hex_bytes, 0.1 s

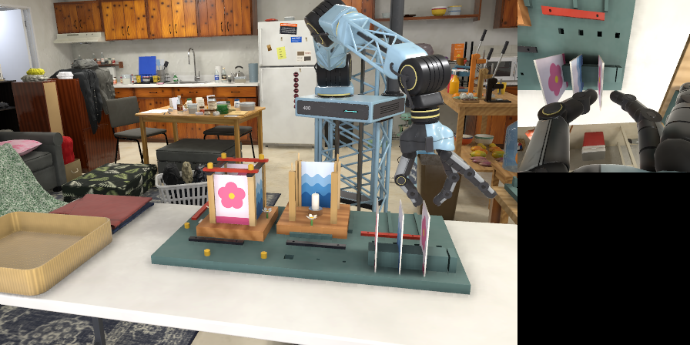R 382 341 951, 10 99 -3, 97 -10 -24, 21, tips 0 -23 176, 30 124 157, 0 21 178, -30 125 157. Base. Camera 542, -1 27 96, 100 3 0

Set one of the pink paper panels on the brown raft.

8057F0868800800800E0180081B8018008008008007E5801800800800800800800
